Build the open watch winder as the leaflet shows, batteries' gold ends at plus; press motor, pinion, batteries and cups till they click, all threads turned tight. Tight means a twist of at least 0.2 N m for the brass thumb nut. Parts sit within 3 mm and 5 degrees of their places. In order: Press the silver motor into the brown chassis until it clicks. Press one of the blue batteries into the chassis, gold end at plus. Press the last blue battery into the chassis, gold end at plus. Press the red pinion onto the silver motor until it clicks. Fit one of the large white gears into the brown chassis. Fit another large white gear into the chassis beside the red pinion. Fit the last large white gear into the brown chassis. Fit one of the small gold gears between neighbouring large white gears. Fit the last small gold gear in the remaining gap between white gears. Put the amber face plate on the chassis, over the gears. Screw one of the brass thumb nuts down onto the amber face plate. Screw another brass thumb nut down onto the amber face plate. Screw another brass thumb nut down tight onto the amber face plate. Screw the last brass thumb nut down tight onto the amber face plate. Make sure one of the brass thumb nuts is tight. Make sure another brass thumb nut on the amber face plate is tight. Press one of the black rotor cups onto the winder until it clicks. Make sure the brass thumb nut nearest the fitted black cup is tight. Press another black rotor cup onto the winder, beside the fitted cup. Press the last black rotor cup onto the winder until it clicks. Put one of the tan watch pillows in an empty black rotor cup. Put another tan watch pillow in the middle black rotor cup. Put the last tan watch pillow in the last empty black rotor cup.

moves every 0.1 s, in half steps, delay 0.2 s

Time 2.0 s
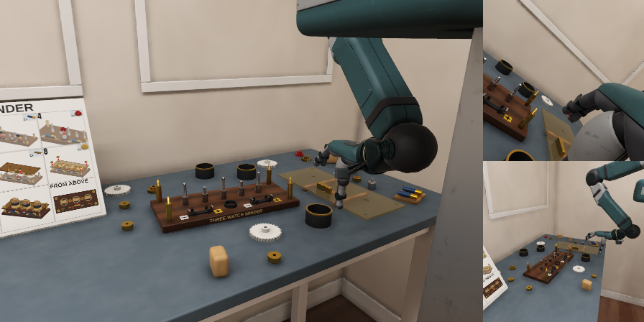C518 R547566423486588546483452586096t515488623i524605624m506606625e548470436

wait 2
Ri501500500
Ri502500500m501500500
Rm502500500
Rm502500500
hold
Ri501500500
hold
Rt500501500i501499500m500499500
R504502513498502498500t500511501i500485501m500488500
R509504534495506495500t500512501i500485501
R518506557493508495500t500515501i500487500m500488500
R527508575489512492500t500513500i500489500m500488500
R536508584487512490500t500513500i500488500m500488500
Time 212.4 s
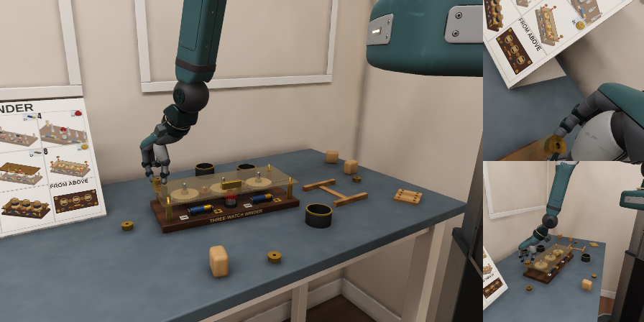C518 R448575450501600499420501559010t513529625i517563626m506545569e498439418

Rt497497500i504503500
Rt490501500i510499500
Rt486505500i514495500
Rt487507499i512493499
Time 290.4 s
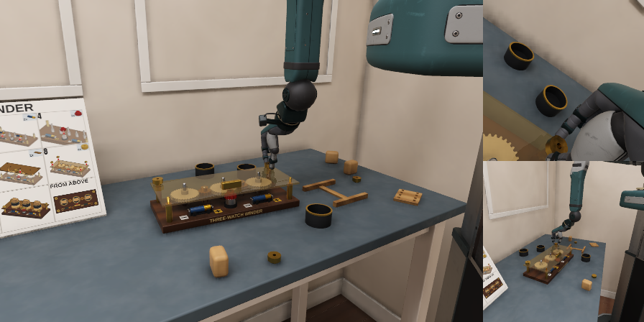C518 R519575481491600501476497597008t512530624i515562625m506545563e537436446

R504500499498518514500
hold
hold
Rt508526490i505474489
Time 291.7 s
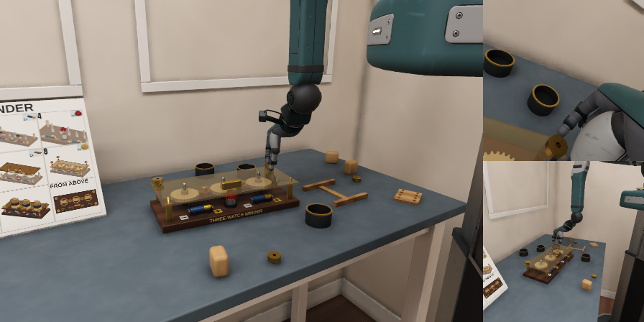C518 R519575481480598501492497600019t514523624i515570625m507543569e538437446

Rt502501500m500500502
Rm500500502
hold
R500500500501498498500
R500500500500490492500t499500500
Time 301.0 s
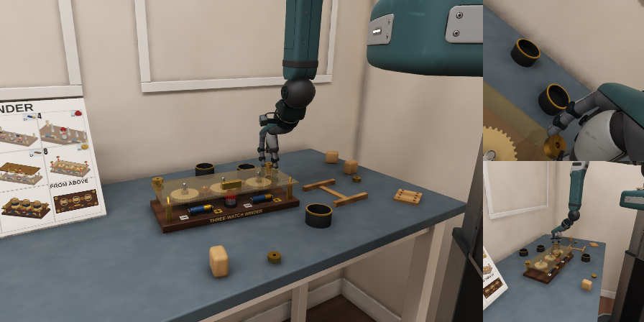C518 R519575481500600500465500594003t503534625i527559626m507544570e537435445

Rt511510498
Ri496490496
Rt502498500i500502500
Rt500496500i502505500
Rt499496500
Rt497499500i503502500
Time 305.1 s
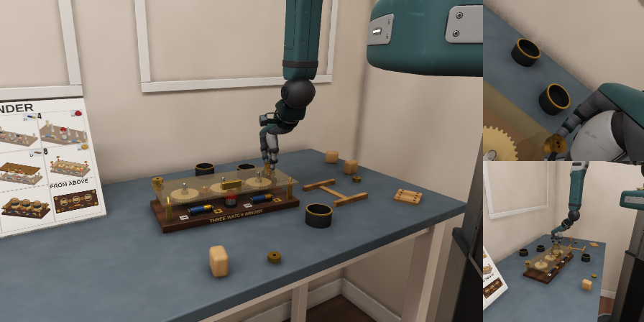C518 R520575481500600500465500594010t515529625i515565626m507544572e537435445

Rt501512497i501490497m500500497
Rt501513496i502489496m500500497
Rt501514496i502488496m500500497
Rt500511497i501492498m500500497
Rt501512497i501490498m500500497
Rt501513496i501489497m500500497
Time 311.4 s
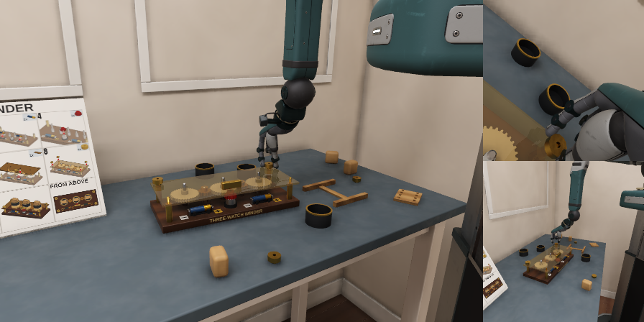C518 R519575481500600500465500594001t501535625i528559626m507544570e537435445

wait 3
Rt511508499i496491497
hold
hold
Rt507510499
Rt502503500i501498499
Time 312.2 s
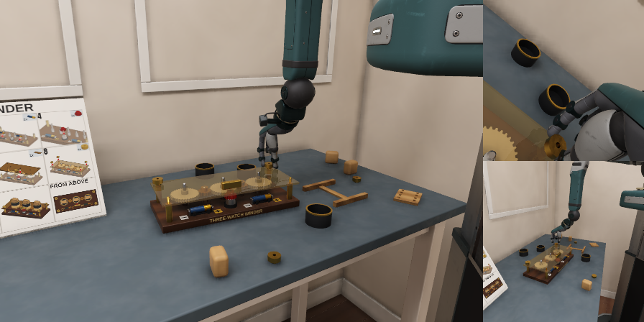C518 R519575481500600500465500594003t502534625i526559626m507544570e537435445

Rt498498500i504503500
Rt499496500i503504500
Rt503494500i498506500
Rt509493500i492507500
Rt513493500i488506500
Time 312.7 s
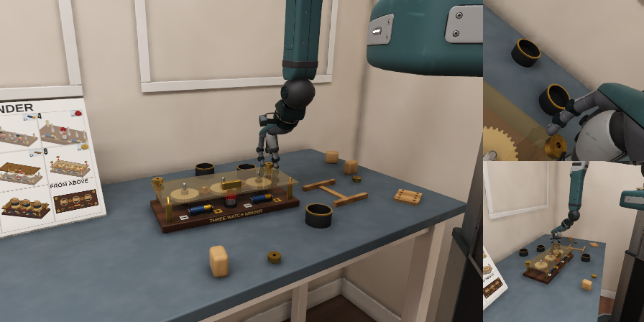C518 R519575481500600500465500594006t500532625i529562626m507544570e537435445

Rt499500500i501500500
Rt501500500i499500500m500500501
Rt505498500i495501500m499499504
hold
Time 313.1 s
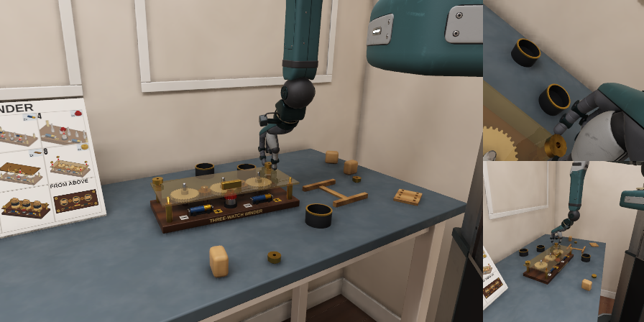C518 R519575481500600500465500594014t507527625i523568626m507544570e537435445

Rt506497499
R500500500501498498500t504498499
R499500498506488493500t501499500
R497500497512478489500
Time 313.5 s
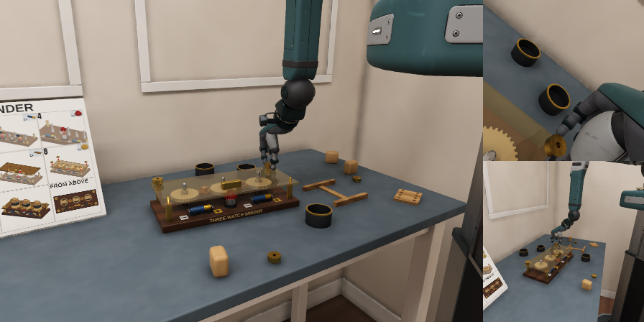C518 R519575481500600500465500594017t514524624i516569626m506543574e537435445

R497500497513474485500
R499500498513474485500
R499502498513474485500
R497502495515476486500
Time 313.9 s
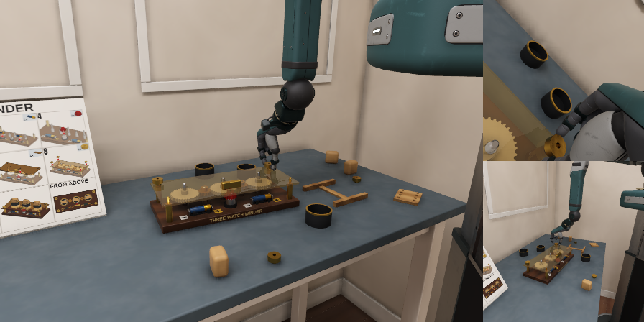C518 R519575481509599509451497587017t516524625i516569626m506543574e535435445

R497502495515476486500
R497502497515474484500
R497504497515474484500t499499500
R497504497515476484500
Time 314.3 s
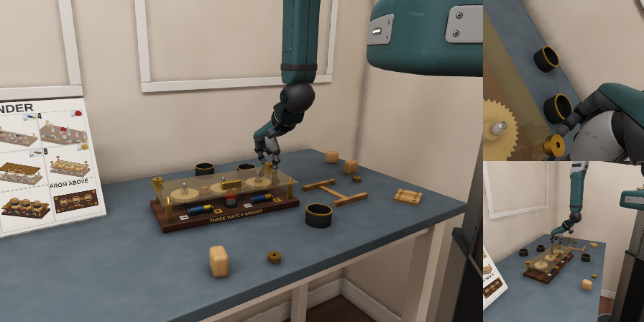C518 R519575481517596521435495576017t515524625i516569626m506543574e534437445

R499502496513476483500
R499502496513480485500
R499502498509488492500
hold
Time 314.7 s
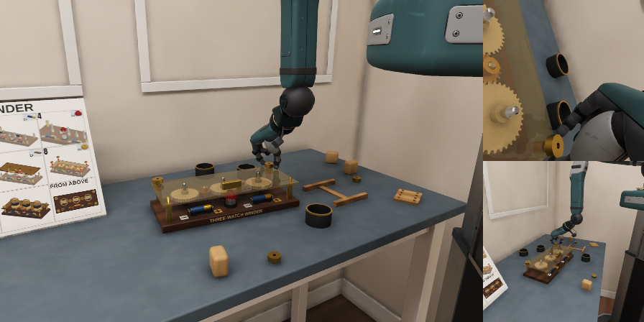C518 R519575481524591535422496563017t515524625i516569626m506543574e532439444

hold
R498500499t501506500i500493500
hold
Ri500493500
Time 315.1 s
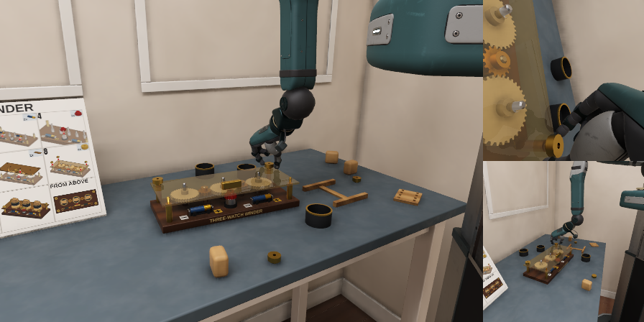C518 R519575481525589538420496560016t515524625i516568626m506543574e532439444

Rt500505500i499497499
Rt501507498i501490497
Rt502520493i503477491m500500498
Rt504532486i507466484m500500497
hold
Rt503524491i505474489m500500497
Rt501516495i503481493m500500497
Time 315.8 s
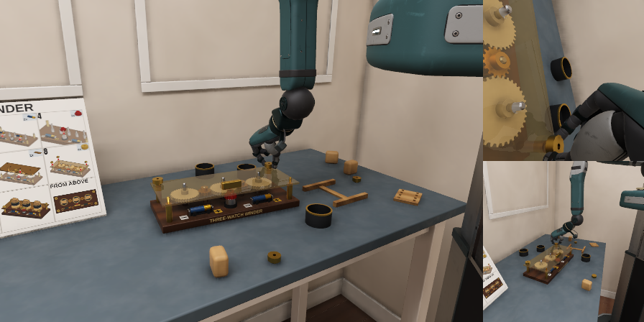C518 R519575481524589538420496560008t515530624i515562625m506544570e532439444

Rt501515496i503482494m500500497
Rm500500497
Rm500500497
hold
Rt501516495m500500497
R500500500498502501500
R499500502492510506500
R501498502486518513500m500501498
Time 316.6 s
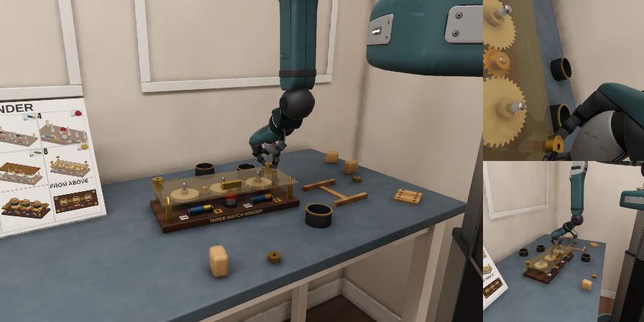C518 R519575481524589538420496560009t515529624i515563626m506544565e532439444

R501498502486520513500
R501498502488516511500t502517494i503481493
R501498502491516510500t503516495i503482494
R501498502491516510500t503518494i503481493
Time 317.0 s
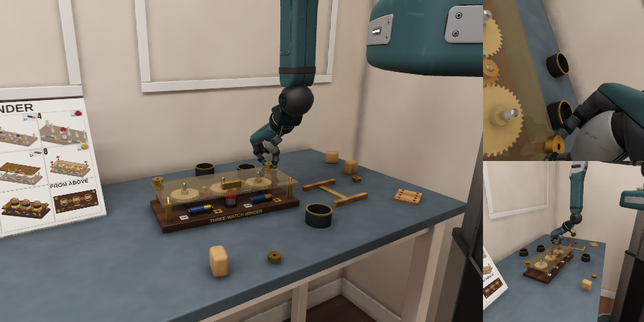C518 R519575481521594527428496569009t513529624i515562626m506545563e533437444

R503498503488520511500t505522493i504478492
R505498504487524515500t506525491i505475490
R505498504489526516500t507529489i505472488
R506498502489524516500t508532487i506470486
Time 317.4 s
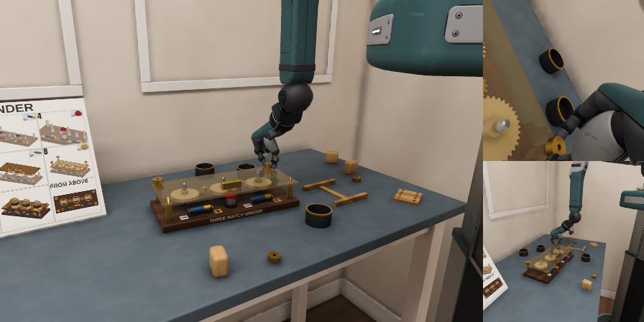C518 R519575481516597517438497579009t512529624i516561625m506545563e534436444

R506498502489526516500t510535485i507467484
R508498502491526516500
R508498502492528519500t513535485
R508500500492530519500i506468484
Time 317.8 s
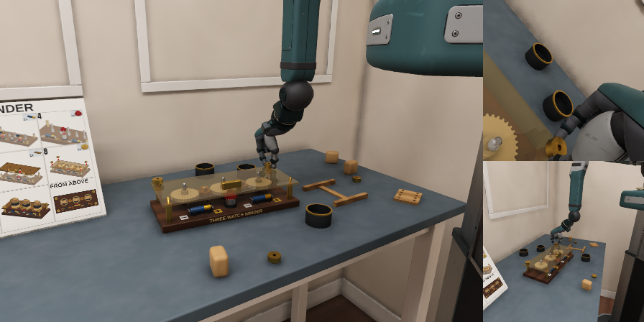C518 R519575481506600507455497589008t508529624i516561625m506545563e536435445

R510500501492528519500
R510500501495526517500t517535485i506469484
R508500500497516512500
hold
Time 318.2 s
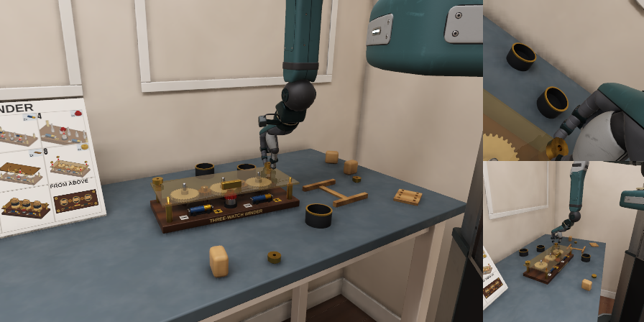C518 R519575481493600502473496596007t506530623i517560625m506545563e537436445

hold
Rt515527490i504476489
Rt505510498i501491497
Rt500499500i501501500
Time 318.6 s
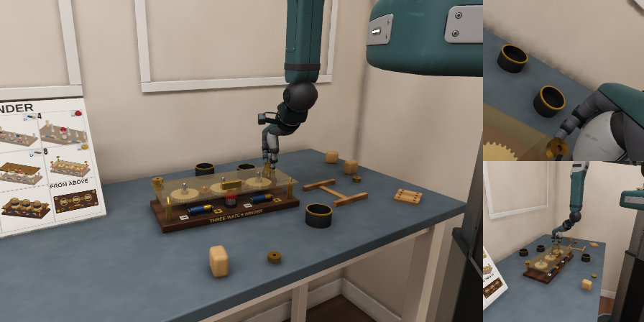C518 R519575481490599501478496597008t506530623i516560625m506545563e537436446

Rt500497500i501503500
Rt500495500i500504500
Rt505493501i499507500m500499505
R502500499t507496501i499507500m500499506
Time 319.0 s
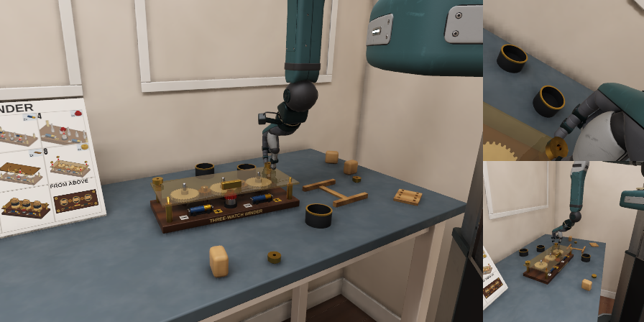C518 R519575481490599501478496598012t506527623i517564626m506545563e537436446

R501500498500500500500t507499501i499505500m500500506
Rt505501500i499501500m500500506
Rm500500505
Rm500500502
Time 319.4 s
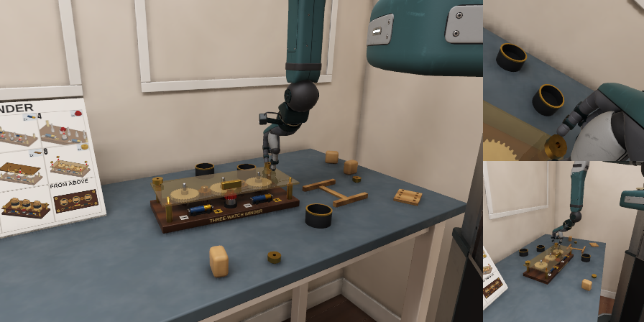C518 R519575481490599501479497598019t513523624i516571626m506544569e537436446

Rm500500502
Rm500500502
R500500500501498498500
R500498500505488491500
R498498499508478486500
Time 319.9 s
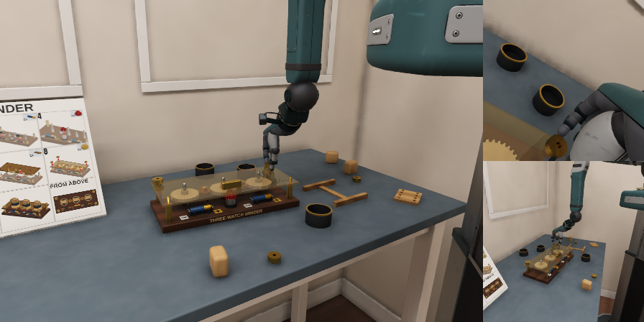C518 R519575481490600501478496597018t515524624i515570626m506543574e537436446

R496500499509472482500
R496500499510470480500
R496500499510470480500
R497500497512472481500
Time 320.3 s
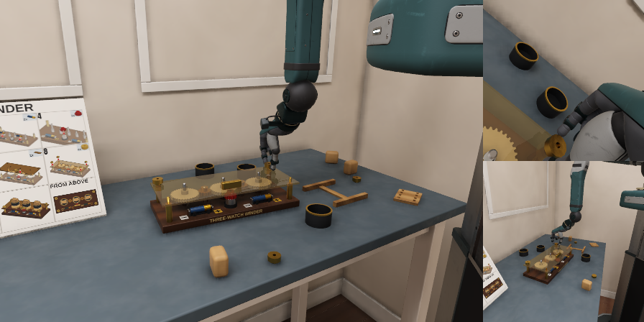C518 R519575481502600507459494591018t515524624i515570626m506544574e536436445

R497500497512472481500
R497502497510472480500
R497502497510472480500
R497500497511474483500
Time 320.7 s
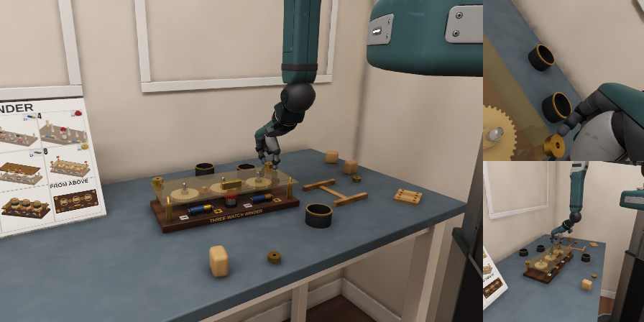C518 R519575481515597517440495580018t515524624i515570626m506544574e534436445

R499500498507484490500
hold
hold
R500500500500500500500t500504501i500494500
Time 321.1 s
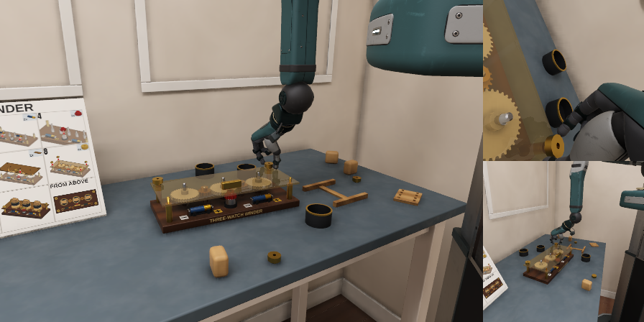C518 R519575481520595525430496572018t515524624i515570626m506544574e533437444

hold
R498500499t500504500i500494500
Rt500506500i500494500
Rt500506500i500494500
Rt501508498i501492498
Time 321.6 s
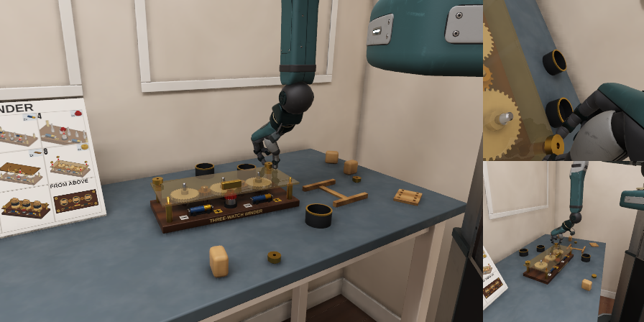C518 R519575481520595525430496571012t515527625i515565626m506544574e533437444

Rt503521493i504479492m500500497
Rt504533485i506468484
Rt504535484i506466483m500500497
Rt504537483i506465482m500500497
Rt504536484m500500497
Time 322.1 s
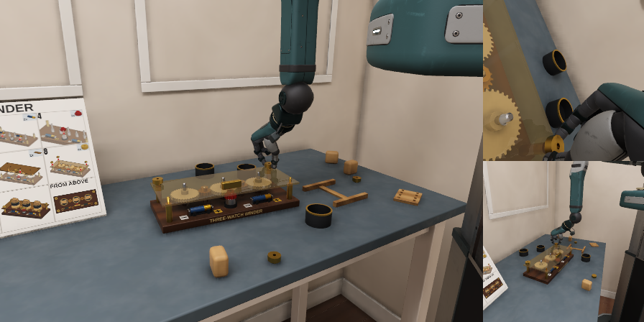C518 R519575481520595525430496572008t515530624i516562626m506544571e533437444

Rm500500497
Rm500500497
hold
Rm500500497
hold
R499500498m500500497
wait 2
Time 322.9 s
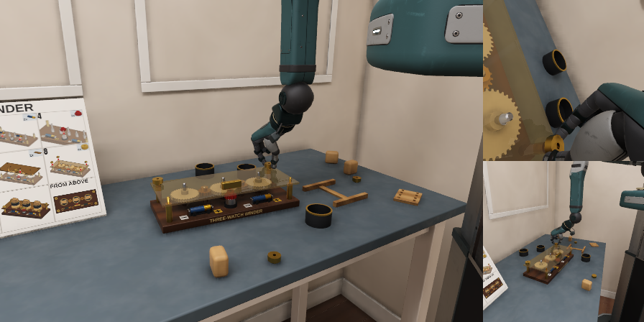C518 R519575481520595525430496572008t515530624i516562626m507544564e533437444

R500500500491512508500m500501499
R499498502485524514500
R501498502484530518500
R501498502486530519500
R501498502488528519500
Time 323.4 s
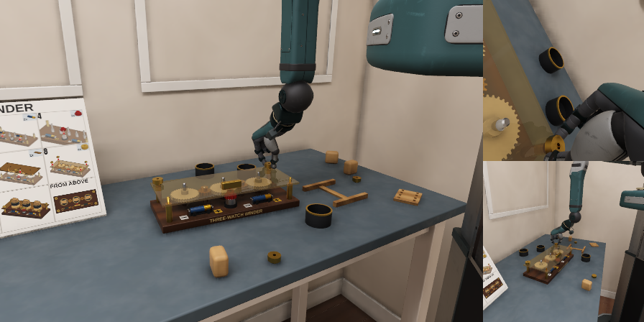C518 R519575481516597516439497579008t513530624i516562626m507545563e534436444

R504498501491526518500t509536483
R504498501492528519500
R506500502492528519500
R506498502492530521500t514536484
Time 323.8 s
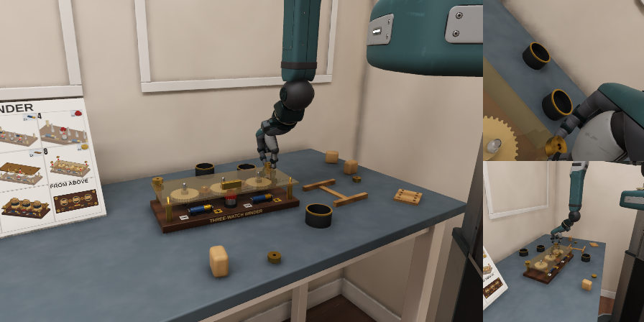C518 R519575481504600506457496590007t509531624i517562626m507545563e536435445

R506498502492528519500
R506500502497518512500
Rt517536484
hold
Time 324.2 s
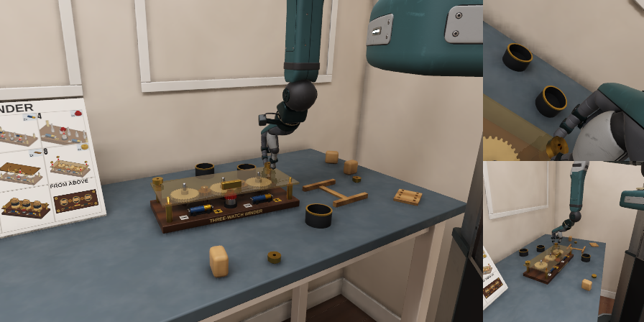C518 R519575481491600501477497597007t506531623i517561626m507545563e537436445

Rt519536484
hold
Rt520536483
Rt511519494i501482493
Rt499500500i500499500
Rt500498500i500502500
Rt500496500i500504500
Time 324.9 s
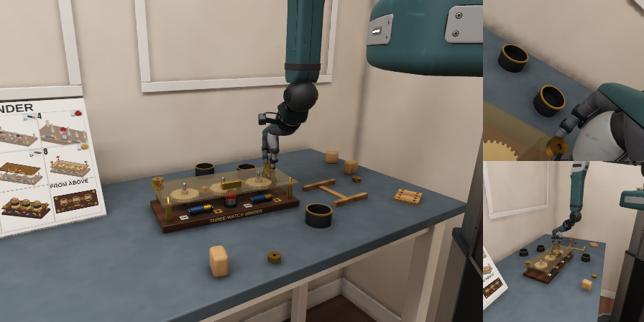C518 R519575481490599502478496597008t506531623i517562626m507545563e537436445

Rt504492500i500508499m500499503
Rt507492500i499508499m500499506
Rt507496501i498506500
Rt505500501i498501500m500500506
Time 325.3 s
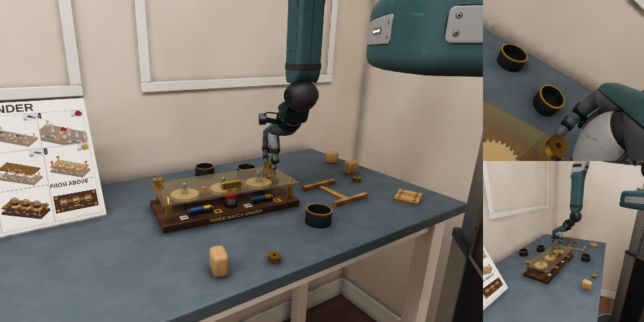C518 R519575481490599501478496597018t509524624i517569625m507544566e537436446

Ri499498500m500500506
Rt502501500
hold
hold
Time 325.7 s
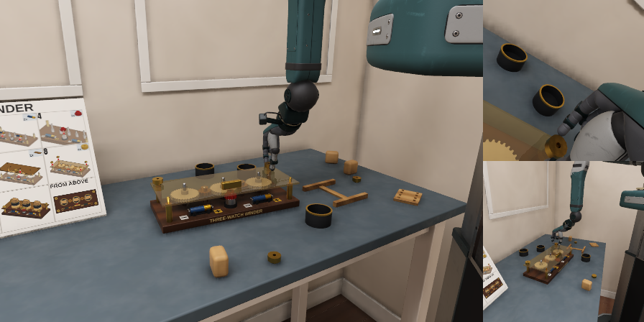C518 R519575481490599501478496598018t514523624i516570625m507544573e537436446

R498500499504490493500
R497500497508478486500
R497500497509474482500
R496500499509474482500
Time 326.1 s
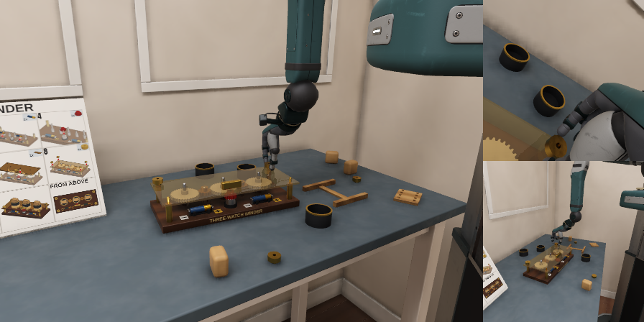C518 R519575481495600504470495595018t515523624i516570625m507544574e537436445

R498500499511474483500
R499500498511474483500
R497502497509474482500
R497502497510474480500
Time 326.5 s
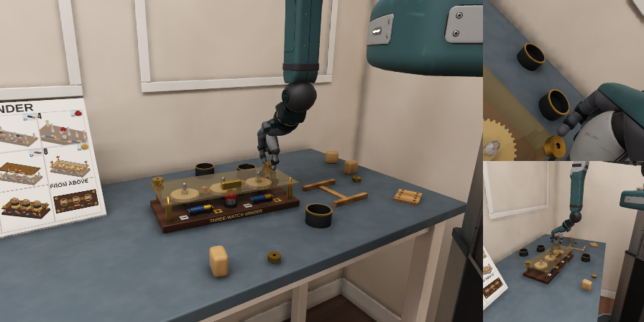C518 R519575481507599512452493587018t515524624i516570625m507544574e535436445

R497502497512474481500
R497502497511474483500
R497502497511474483500
R497502497511476483500
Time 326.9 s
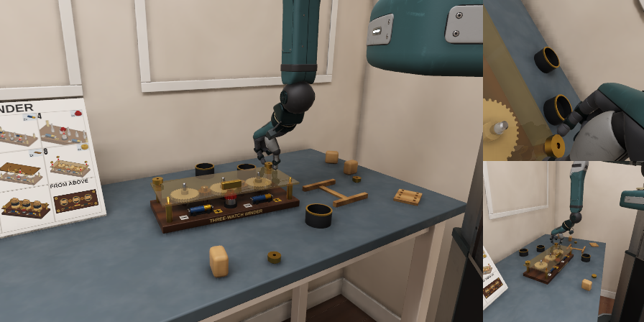C518 R519575481517596522435495575018t515524624i516570625m507544574e534437444

R499502498507486490500
hold
R500500500
hold
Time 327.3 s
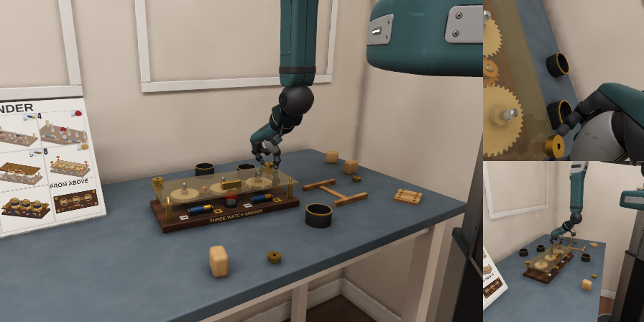C518 R519575481522593529426496567018t515524624i516570625m507544574e533437444

Rt500504500i500496500
hold
Rt500504500
Rt500504500i500496500
Rt500504500i500496500
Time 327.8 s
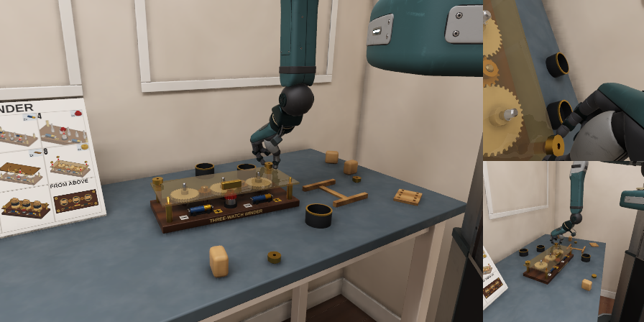C518 R519575481522593529426496567012t515528624i516566625m507544574e533437444

Rt500499500i500496500
Rt501506498i501494498
Rt502519494i503482494m500500498
Rt504532487i505471487m500500497
Rt504534486i505468485m500500497
Rt503534485m500500497
Rm500500497
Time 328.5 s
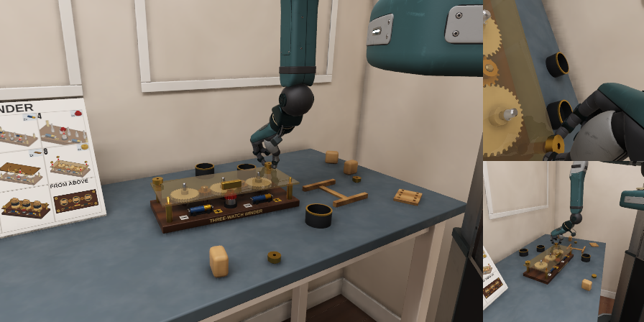C518 R519575481522593529426496568008t516530624i516563625m507544572e533437444

Ri505468484m500500497
Rm500500497
hold
R498500499498500499500m500500497
R499498502495506503500
R499498502493512508500m500500497
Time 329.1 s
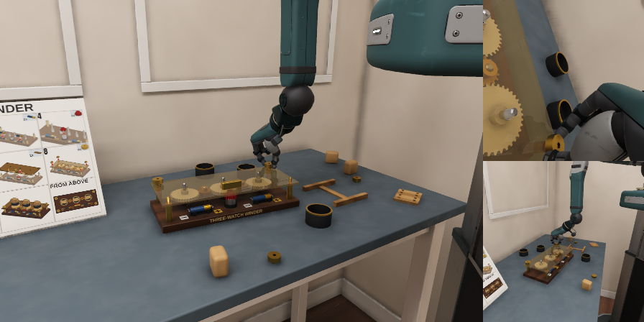C518 R519575481522593529426496568008t516531624i517563625m507544567e533437444

R499498502491514510500
R499498502491516510500
R501498504488520513500m500501499
R501498504487526517500
